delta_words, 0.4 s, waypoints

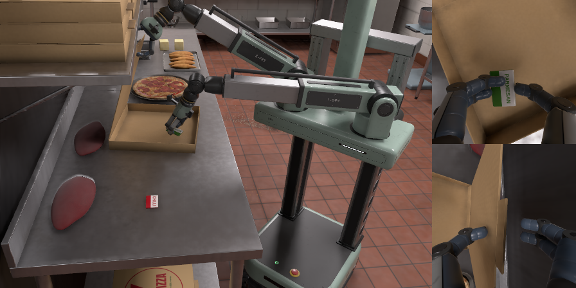R -310 491 1469, -69 64 -32, -65 -75 -9, 50, tips 0 -34 131, 12 33 132, -12 33 132. L -145 793 1388, -38 91 16, 49 5 87, 23, tips 0 24 129, 12 -6 130, -12 -26 131. Camera 845, 2 52 85, 100 -4 0

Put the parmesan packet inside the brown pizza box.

R right 0 open 1t500500500i500500500m500500500 L left 5 down 30 away 29 ccw 1 tipleft 1 close 15t500498499i500500500m500505498
